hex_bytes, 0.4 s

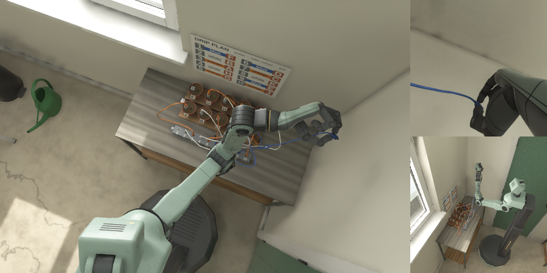R 362 802 201, 77 7 -64, 60 -43 67, 0, tips 23 42 129, 25 69 130, 8 54 76, -13 52 67. Base. Camera 1519, 0 97 24, 100 0 0

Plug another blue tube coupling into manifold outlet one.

7BE8227F2800800800FFF800800800800800800800800800800800800800800800
